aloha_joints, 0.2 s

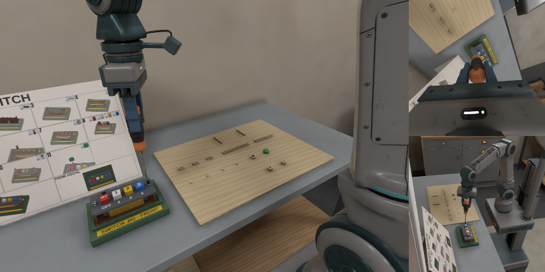R joints -1 6 31 99 -2 75 147, 436 211 1081, 0 3 -100, -91 42 1, 31. Torso joints 431. Camera 14 280 1270, 77 -41 -49, -49 -87 -4
[-0.013, 0.109, 0.541, 1.727, -0.040, 1.301, 2.570, 0.29, 0.431]

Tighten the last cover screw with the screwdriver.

[-0.010, 0.111, 0.544, 1.713, -0.039, 1.315, 2.496, 0.20, 0.431]
